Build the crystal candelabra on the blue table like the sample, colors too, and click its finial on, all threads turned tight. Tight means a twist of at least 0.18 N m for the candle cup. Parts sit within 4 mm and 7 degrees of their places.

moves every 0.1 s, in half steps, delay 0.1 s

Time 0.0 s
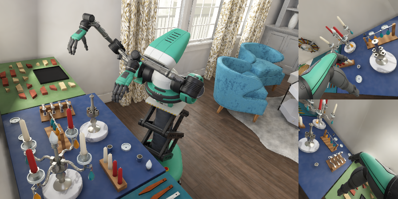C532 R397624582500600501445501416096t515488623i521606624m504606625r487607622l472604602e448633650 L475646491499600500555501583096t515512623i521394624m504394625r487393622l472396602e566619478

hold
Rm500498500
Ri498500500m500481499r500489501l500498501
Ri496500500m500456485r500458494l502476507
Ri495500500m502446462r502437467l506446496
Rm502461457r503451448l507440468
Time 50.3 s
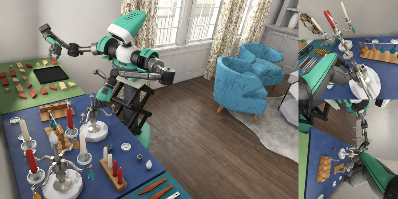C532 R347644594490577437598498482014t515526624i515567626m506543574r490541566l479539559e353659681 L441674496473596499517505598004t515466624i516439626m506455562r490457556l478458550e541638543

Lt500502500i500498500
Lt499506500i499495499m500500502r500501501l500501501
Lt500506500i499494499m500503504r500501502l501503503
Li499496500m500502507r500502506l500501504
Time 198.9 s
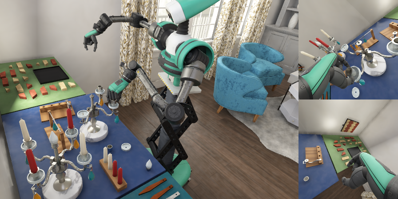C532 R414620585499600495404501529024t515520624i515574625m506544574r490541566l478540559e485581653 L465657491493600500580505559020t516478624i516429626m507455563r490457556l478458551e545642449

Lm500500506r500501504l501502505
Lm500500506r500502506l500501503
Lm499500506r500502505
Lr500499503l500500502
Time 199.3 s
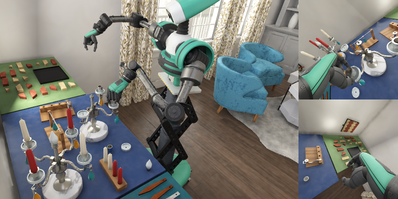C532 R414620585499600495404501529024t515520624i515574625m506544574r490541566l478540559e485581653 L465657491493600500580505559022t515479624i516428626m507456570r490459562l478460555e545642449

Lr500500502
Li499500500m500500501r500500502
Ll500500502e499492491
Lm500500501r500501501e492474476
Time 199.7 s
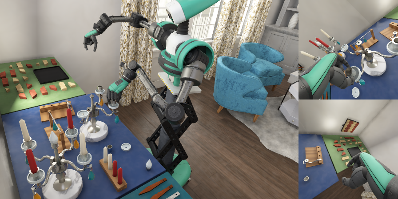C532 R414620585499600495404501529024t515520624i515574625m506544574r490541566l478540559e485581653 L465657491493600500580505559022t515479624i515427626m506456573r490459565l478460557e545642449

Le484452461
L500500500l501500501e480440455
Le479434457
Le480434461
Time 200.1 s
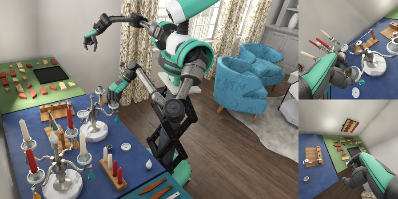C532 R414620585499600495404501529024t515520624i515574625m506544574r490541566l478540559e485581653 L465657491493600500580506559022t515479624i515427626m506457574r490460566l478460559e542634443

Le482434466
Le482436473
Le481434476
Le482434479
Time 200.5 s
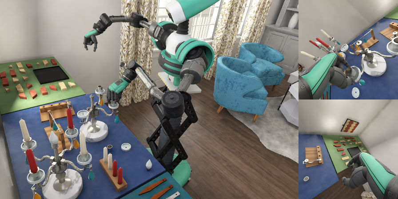C532 R414620585499600495404501529024t515520624i515574625m506544574r490541566l478540559e485580653 L465657492493600500580506559022t515479624i515427626m506457574r490460566l479460559e538621437

L501500498e483434483
Le486438486
hold
hold
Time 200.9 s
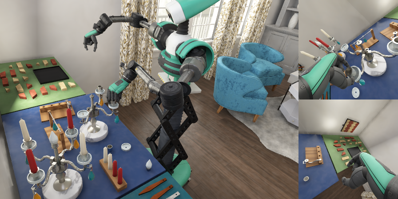C532 R414621585499600495404501529024t515520624i515574625m506544574r490541566l478540559e485581653 L465657491493600500580506559022t515479624i515427626m506457574r490460566l479460559e534608433

hold
hold
L500498500501502498500t499497500i500505500e498492499
L499496502501504498500t499495500i500507500
L499496502503506499500i500507500
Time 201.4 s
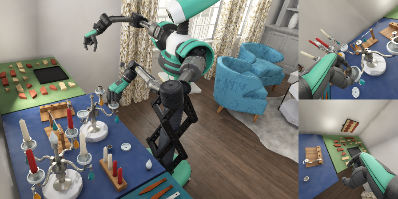C532 R414620585499600495404501529024t515520624i515574625m506544574r490541566l478540559e485581653 L465656491494600500581505559019t515477624i515429626m506457574r490460566l479460559e534607433

L499496504503506499500t500496500i500507499
L499498502501504498500t501498500i501505499
L499498502501506498500t501493498i501510497m500500498r500499499l500500499
L501498503500514500500t501487497i502514496m500500497r500500497l500500497
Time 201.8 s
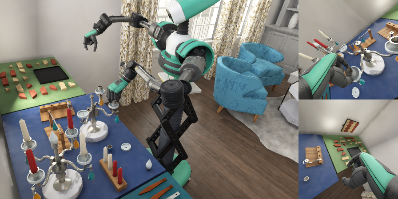C532 R414620585499600495404501529024t515520624i515574625m506544574r490541566l478540559e485581653 L465656492495600501583504556015t515475625i515433626m506456574r490460566l479460559e534606432

L502498501498528499500t501485496i502515496m500500497
L502500501497550501500t501484496i503515496m500500497r500500497l501499498
L500500500497574501500i503516496m500500497r500500497l501499498
L502498501497592501500t500483495i502517495m500500497l501499498
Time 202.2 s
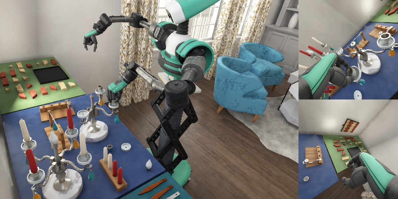C532 R414621585500600495404501529024t515520624i515574625m506544574r490541566l478540559e485581653 L465656492495600501594504534014t515474624i516435625m506456570r490460562l479460556e539604430

L503498499496600501500t500481495i502518494m500500497r500500497l500500498e564468474
L503498499496600501500t501480494i503521493m500500497l500500498
L500498500497596501500m500500497r500499497l500500498e530468487
L502498501497592501500m500500497l500499498
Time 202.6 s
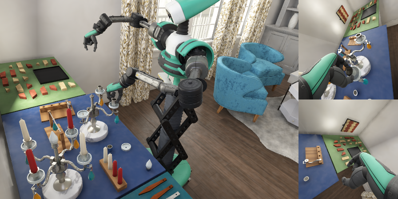C532 R414621585500600495404501529024t515520624i515574625m506544574r490541566l478540559e485581653 L465656492495600500594504467012t516472624i515434626m506456566r490460559l479459553e551599425

L503498499497590501500t500482495r500499498l500499498
L503498499498592499500m500499498r500499499
L502498501498596499500
L502498501498594499500
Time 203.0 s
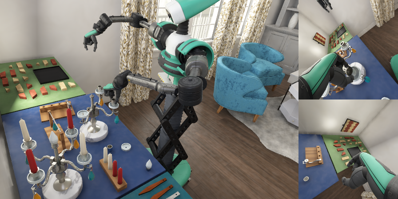C532 R414621585499600495404501529024t515520624i515574625m506544574r490541566l478540559e485581653 L465656492495600500558503418013t515472624i515434626m506456563r490459557l478458551e550597425

L504498501498574499500r499499499
L504498501498552499500
L504498499498538499500
L504498499498536499500
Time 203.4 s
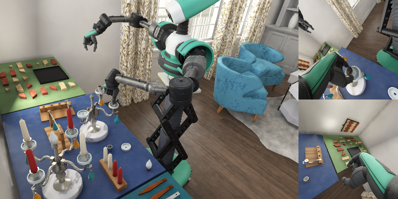C532 R414621585500600495404501529024t515520624i515574625m506544574r490541566l478540559e485581653 L465656492495600501515501401013t514472624i515434626m506455563r490458556l478458551e542599428

L504498499498536499500e473494512
L503498499497544501500
L503498499496568501500
L504498501494592500500
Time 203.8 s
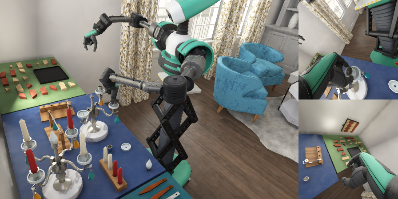C532 R414621585500600495404501529024t515520624i515574625m506544574r490541566l478540559e485581653 L465656492494600501486500401013t513473624i515434626m506455563r490458556l478458551e536599430

L502498501494604500500
L502498501494606500500e425486556
L503498499494606500500t504481494r500499500
L503498499494604500500e440480555
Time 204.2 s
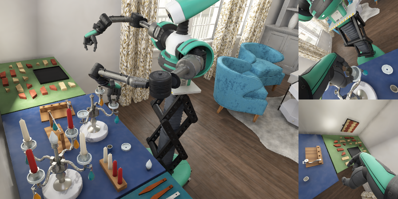C532 R414620585499600495404501529024t515520624i515574625m506544574r490541566l478540559e485581653 L465656492494600500425496433013t514473624i515434626m506455563r490458556l478458551e522600440

L503500499496594501500
L503498499496578501500e469482534
L503498499497556501500e477478524
L503498499498536499500e483474517
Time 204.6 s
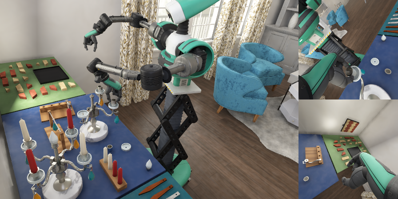C532 R414621585499600495404501529024t515520624i515574625m506544574r490541566l478540559e485581653 L465656492494600501401494488013t515473624i515435626m506455563r490457556l478458551e512597449

L503500499498516499500
L500498500
hold
Lt500480494
Lt500482495i503518494
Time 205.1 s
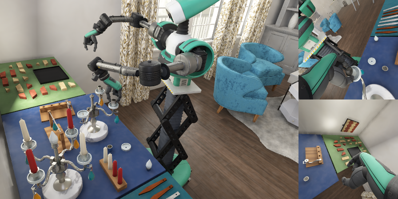C532 R414620585499600495404501529024t515520624i515574625m506544574r490541566l478540559e485581653 L465656492494600500400494499013t516473624i515435626m506455563r490457556l478458551e510593451

L500498500500496500500t500492498i501508498
L502498501502486501500t501500500i500499500
L502500501502466501500t501501500
L501500498502444501500t501501500i500499500
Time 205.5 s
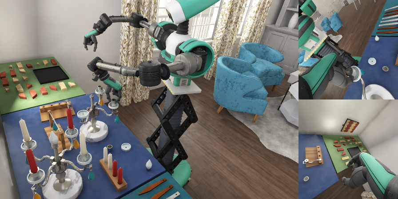C532 R414620585499600495404501529024t515520624i515574625m506544574r490541566l478540559e485581653 L465656492494600500400494495015t515474624i515434626m506455563r490457556l478458551e511594451

L501500498504422499500t501502500i500498500e529506466
L501498498504404499500t501503500i500496500
L501498498506394500500t500504500i500495500m500501505r500501502l501502502
L500498500506392500500t499502500i500497500m500501506r500502506l501503503e567506441
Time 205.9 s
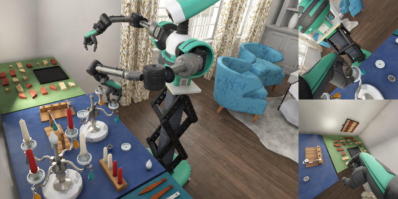C532 R414620585499600495404501529024t515520624i515574625m506544574r490541566l478540559e485581653 L465656492494600500414495449019t516477624i515431626m506455563r490457556l478458551e516595444

L501500498506392500500t499500500m500500506r500501504l500502505
L500498500506392500500t499498500m500500506
L500500500506392500500t500498500m500500505r500500502l501501503e584490449
Re499498497 L500498500506392500500t500499500m500501503l501500502
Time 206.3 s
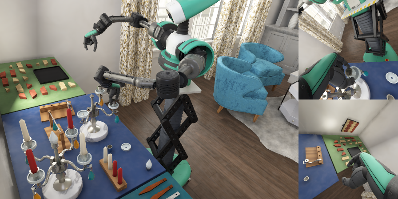C532 R414620585499600495404501529024t515520624i515574625m506544574r490541566l478540559e485581653 L465656492495600500472498404022t515479624i515428626m506456570r490459561l478461556e530596433

L500498500504394499500m500500502r500500502
L500496500504398501500r500500502l500500502
L502500501506406502500r500500502
L502500501506412502500
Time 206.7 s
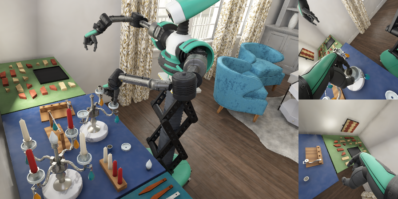C532 R414620585499600495404501529024t515520624i515574625m506544574r490541566l478540559e485580653 L465656492496600499542501409020t515478624i515428626m506457574r490459564l479461558e545592426

L501498503504416499500r500501501l500499501
L501500503504416499500r500501501
L500500500504414499500
L498500499504410501500r500500501
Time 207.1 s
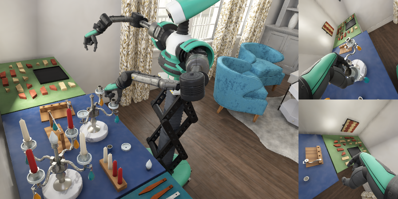C532 R414620585499600495404501529024t515520624i515574625m506544574r490541566l478540559e485580653 L465656492496600500585504448020t515478624i515428626m506457574r490460565l478461560e551591424

L498498499504402499500
L498498499504394499500
L498500499503392499500
L497500501503392499500
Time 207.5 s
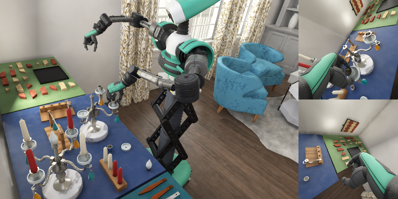C532 R415620585499600495404501529024t515520624i515574625m506544574r490541566l478540559e485580653 L465656492495600502599504511020t515478624i515428626m506457574r490460566l478461560e544595426

L498500499503390499500e402522555
L500500500503402499500
L502500501501424498500
L502500501501452498500
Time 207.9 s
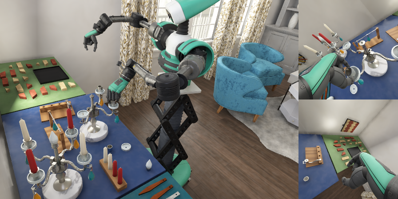C532 R414621585499600495404501529024t515520624i515574625m506544574r490541566l478540559e485580653 L465656492494600502567503574020t515478624i515428626m506457574r490460566l478461560e527599435

L503500499499476497500
L503500499
hold
hold
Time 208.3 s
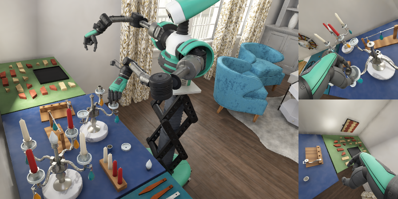C532 R414620585499600495404501529024t515520624i515574625m506544574r490541566l478540559e485580653 L465656492495600501549502587020t515478624i515428626m506457574r490460566l478461560e522602440

L498500499500504500500t500498500i500505500
Lt500495500i500507500
L499500497502506501500t500495500i500508499
Lt500495500i500502499
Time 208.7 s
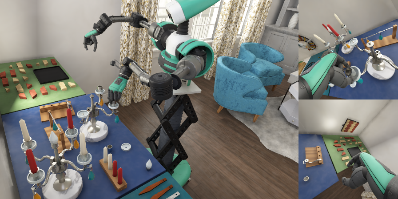C532 R414620585499600495404501529024t515520624i515574625m506544574r490541566l478540559e485580653 L465656492495600501551502586016t515475625i515432626m506457574r490460566l478461560e523602439

L500500500500506500500t500496499i501507498
L500500500500506500500t501488497i502514497m500500498r500500497l501500498
L500500500500516500500t501482494i503522493m500500497
L500498500498528499500t502480494i504522493m500500497r500500497l501500497e519486483
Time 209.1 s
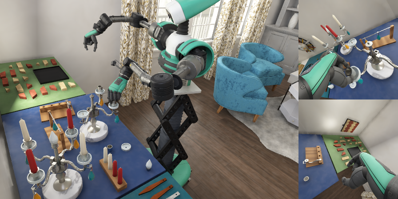C532 R414620585499600495404501529024t515520624i515574625m506544574r490541566l478540559e485580653 L465656492495600502554501584013t515474624i515434626m506457573r490460565l479461559e524601438

L500498500497550501500t502480494m500500497r500500497
L500498500497572501500t501480494m500500497r500500497l501500497
L502500501497592501500i502521493m500500497r500500497e578480453
L502500501496604501500m500500497r500500497l500500498
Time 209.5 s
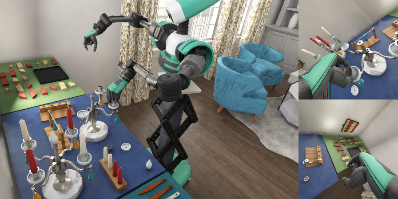C532 R414620585499600495404501529024t515520624i515574625m506544574r490541566l478540559e485580653 L465656492495600501582503557013t516473624i517435626m507456569r490460561l479461555e531599433

L502500501496610501500m500500497r500499497l500500498
L502500501497608501500e576478472
L502500501497602501500m500500497r500499498l500499498
L501498498499594502500e533474490
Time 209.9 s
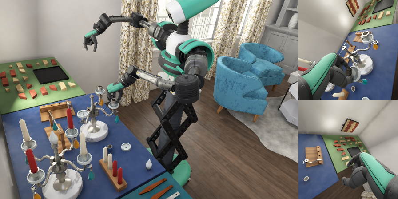C532 R414621585500600495404501529024t515520624i515574625m506544574r490541566l478540559e485580653 L465656492496600500599504487013t516473624i515435625m507456565r490459558l479460553e546595426

L501498498497588501500
L501498498497584501500m500499499r499499499l500499499
L501500498498582499500
L500500500498584499500
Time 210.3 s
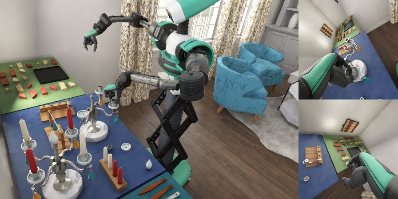C532 R414621585499600495404501529024t515520624i515574625m506544574r490541566l478540559e485580653 L465656491495600500574504433013t516473624i515434626m507456563r490458556l478459552e550591425

L500500500498588499500e457502513
L502500501498594499500
L500498500496602501500
L500498500496608501500
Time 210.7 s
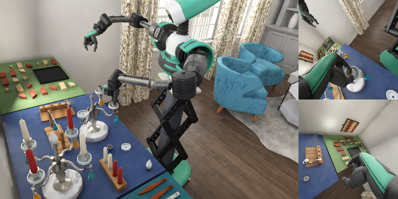C532 R414621585499600495404501529024t515520624i515574625m506544574r490541566l478540559e485581653 L465656491495600501523502403013t516473624i515434626m507455563r490458556l478459551e543592427

L499498502496612501500e416508547
L502500501496612501500
L502500501495610502500e418494558
L502502501493610502500
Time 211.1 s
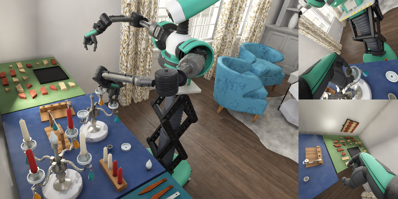C532 R414620585499600495404501529024t515520624i515574625m506544574r490541566l478540559e485580653 L465656492495600501449498414013t516473624i515435626m507455563r490458556l478459551e527594435

L500498500493610502500
L500498500493610502500e438490561
L500500500493610502500t499480494r500499499
L500500500493604502500
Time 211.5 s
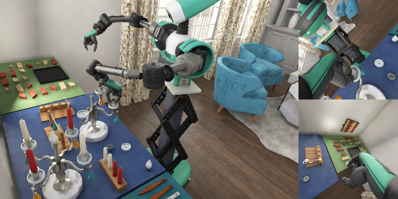C532 R414620585499600495404501529024t515520624i515574625m506544574r490541566l478540559e485580653 L465657492494600502404495472013t516473624i515435626m507455563r490458556l478459551e514593446

L500500500493592502500e476484532
L499500497495574502500e484478522
L499500497496554501500e490470516
L498498499497532501500e494472511
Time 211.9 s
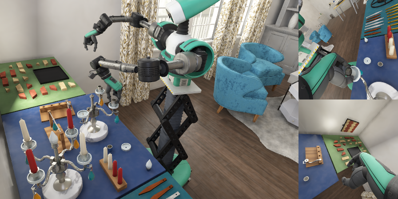C532 R414620585499600495404501529024t515520624i515574625m506544574r490541566l478540559e485580653 L465657492494600501405494530013t515473624i515435626m507455563r490457556l478459551e508590453

L500498500499514502500
L500498500499504502500
hold
hold
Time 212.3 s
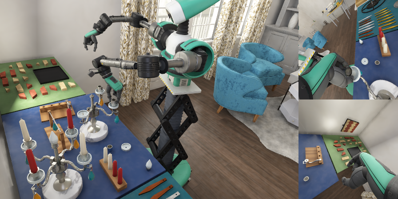C532 R414620585499600495404501529024t515520624i515574625m506544574r490541566l478540559e485580653 L465657492494600501408494540013t515473624i515435626m507455563r490457556l478459551e508587455

L500500500500500500500
Lt500481494i503520493
L500500500500496500500t500491498i502510498
L500498500500488500500t500501500i500500501
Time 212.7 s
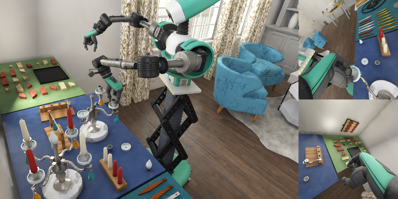C532 R414620585499600495404501529024t515520624i515574625m506544574r490541566l478540559e485580653 L465657492494600501408494540013t515473624i515434626m507455563r490457556l478459551e508587455

L500500500502468501500i500499500
L500500500504446499500t500501500i500499499e509508486
L499500497504422499500t500502500i500499499
L500500500504406499500t501503500i500498500
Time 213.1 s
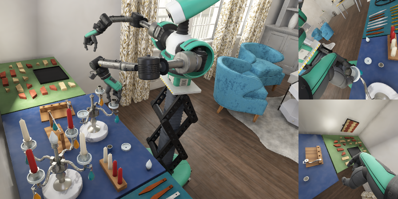C532 R414620585499600495404501529024t515520624i515574625m506544574r490541566l478540559e485580653 L465656492494600501401494514017t514475624i515432626m507455563r490457556l478459551e508588453

L500502500504394499500i500497500e537512454
L500500500504392499500
L499498497506392500500m500501503r500501502l500501502e554504443
L501496498506392500500m500501507r500501503l501503503
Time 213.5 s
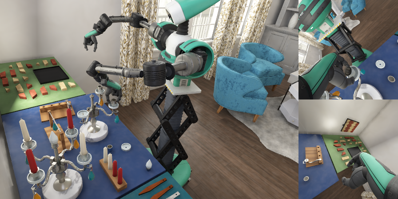C532 R414621585500600495404501529024t515520624i515574625m506544574r490541566l478540559e485581653 L465657492495600500416495445021t515478624i515429626m507455563r490457556l478459551e515591446

L501498498506392500500m500502507r500502507l501502505
L502500501506392500500m500500506l500500503e579498443
L500500500506392500500m500500504r500501504l500500502
L500498500506392500500t500499500r500500502l500500502
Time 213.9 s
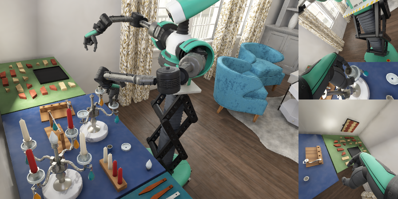C532 R414620585500600495404501529024t515520624i515574625m506544574r490541566l478540559e485580653 L464656492495600500476499403021t515478624i515428626m507457571r490460563l478461556e528591434

L503502499506396500500m499500502r500500502e577482461
L502498501504402501500i500501500r500500502l501500502
L502500501504410499500m500499501r500500502l501500502
L501494503504418499500
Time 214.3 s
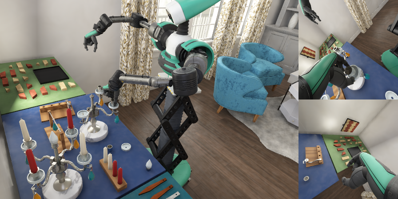C532 R415621585500600495404501529024t515520624i515574625m506544574r490541566l478540559e485581653 L465657491495600500544502410020t515477624i515428626m506457573r490460565l479461558e543588427

L502498501504422499500
L501500503504424499500
L501500503504424499500
L500500500503422499500
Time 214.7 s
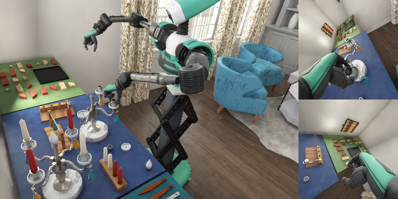C532 R414620585499600495404501529024t515520624i515574625m506544574r490541566l478540559e485581653 L465657491495600501584505445020t515477624i515429626m506456574r490460566l479461559e549584425

L498498499503414499500
L498498499504404499500
L498498499504394501500
L498500499504390499500
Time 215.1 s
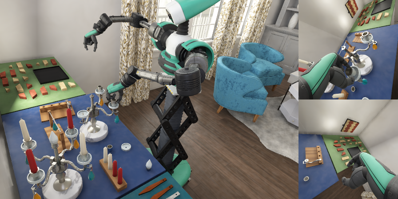C532 R414620585499600495404501529024t515520624i515574625m506544574r490541566l478540559e485581653 L465656491495600502600504503020t515477624i515429626m506456574r490460566l479461559e546587426

L497500501503390499500e403512546
L500500500503390497500
L500500500501404498500e418512554
L502502501501426498500
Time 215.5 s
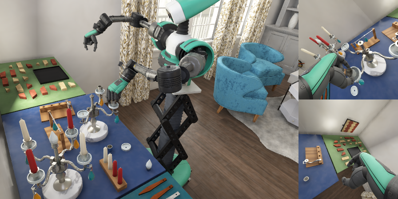C532 R414620585499600495404501529024t515520624i515574625m506544574r490541566l478540559e485580653 L465656491494600502571502570020t515477624i515429626m506456574r490460566l479461559e529590434

L502500501501454498500
L502502501501478498500
hold
hold
